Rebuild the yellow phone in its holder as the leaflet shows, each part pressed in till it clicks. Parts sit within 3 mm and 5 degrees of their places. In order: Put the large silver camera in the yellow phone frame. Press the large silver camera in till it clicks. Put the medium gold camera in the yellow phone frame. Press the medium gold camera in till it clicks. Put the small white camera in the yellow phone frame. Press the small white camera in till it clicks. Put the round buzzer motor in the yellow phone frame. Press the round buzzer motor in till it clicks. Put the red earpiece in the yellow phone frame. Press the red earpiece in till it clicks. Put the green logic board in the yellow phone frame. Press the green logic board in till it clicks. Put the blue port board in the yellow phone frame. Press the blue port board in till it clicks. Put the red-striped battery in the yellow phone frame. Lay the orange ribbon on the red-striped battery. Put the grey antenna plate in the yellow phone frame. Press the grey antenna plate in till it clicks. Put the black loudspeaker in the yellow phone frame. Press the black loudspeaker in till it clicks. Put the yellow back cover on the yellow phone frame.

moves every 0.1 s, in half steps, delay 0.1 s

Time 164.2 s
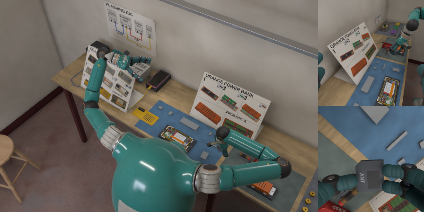C549 R572882500508595530478473594029t500475630i512521631m488521631e625825436 L474800570593529477475504403126t500575645i512426647m488426647e399838537

R409502548511528519500
R409506548510528518500
R407506546508528520500
R407506546506528520500
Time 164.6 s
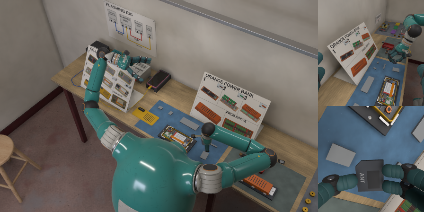C549 R551883511502594535503465594029t500475630i512521631m488521631e615836455 L474800570593529477475504403126t500575645i512426647m488426647e399838537

R409506548501528520500
R408508549497528519500e429528571
R408512549491528518500e421520572
R408514549483530515500
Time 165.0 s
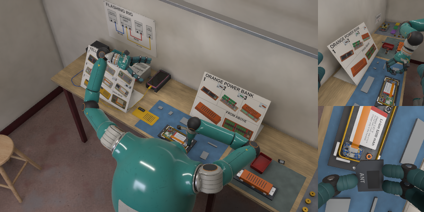C549 R533884521496594534526468591029t500475630i512521631m488521631e603842467 L474800570593529477475504403126t500575645i512426647m488426647e399838537

R410520549476530511500
R411520551472530506500
R421528544468528501500
R435536536469524496500
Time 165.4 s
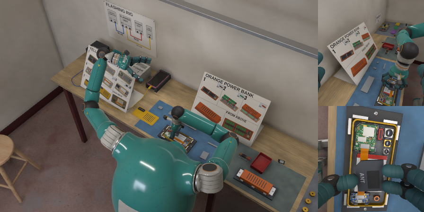C549 R511890532496599512550492586029t500475630i512521631m488521631e575845486 L474800570593529477475504403126t500575645i512426647m488426647e399838537

R456540523477520495500
R475542512488514497500
R491530506497508498500
hold
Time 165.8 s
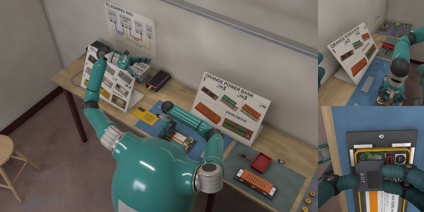C549 R505898535500600499559501581029t500475630i512521631m488521631e563845489 L474800570593529477475504403126t500575645i512426647m488426647e399838537

R501502503
hold
hold
R499502502
R499506504500502500500
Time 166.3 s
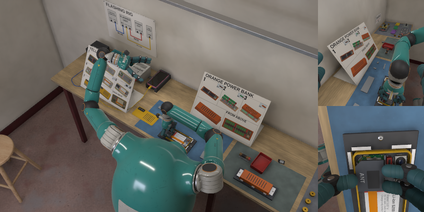C549 R505899536500600500560500580029t500475630i512521631m488521631e562846489 L474800570593529477475504403126t500575645i512426647m488426647e399838537

R501510506
R501510503
R500510500
R500508500
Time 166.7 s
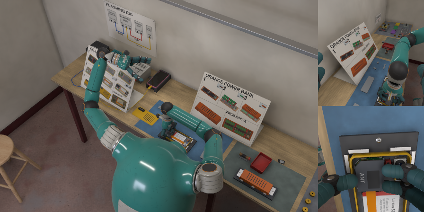C549 R504901537500600500560500580029t500475630i512521631m488521631e561847489 L474800570593529477475504403126t500575645i512426647m488426647e399838537

R500500500
hold
Ri500495497m500494497
hold
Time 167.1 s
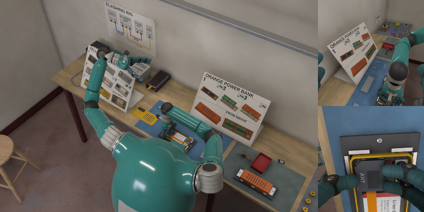C549 R504901536500600500560500580029t500475629i512521631m488521631e561847489 L474800570593529477475504403126t500575645i512426647m488426647e399838537

hold
hold
Rt500505498i500495498m500495497
R502500501t500502499i500498499m500498499
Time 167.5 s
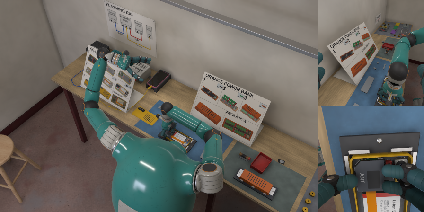C549 R504901536500600500560500580029t500475630i512521631m488521631e561847489 L474800570593529477475504403126t500575645i512426647m488426647e399838537

Rt500499500i500501500m500501500
Rt500498500i500502500m500502500
Rt500497500i500504500m500504500
Ri500505500m500505500
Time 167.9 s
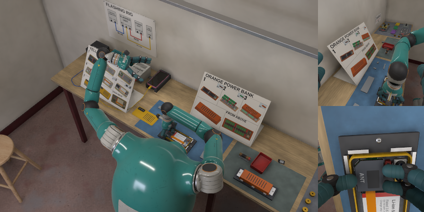C549 R505901537500600500560500580032t500474630i512522631m488522631e561847489 L474800570593529477475504403126t500575645i512426647m488426647e399838537

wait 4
Rt500501500
hold
hold
hold
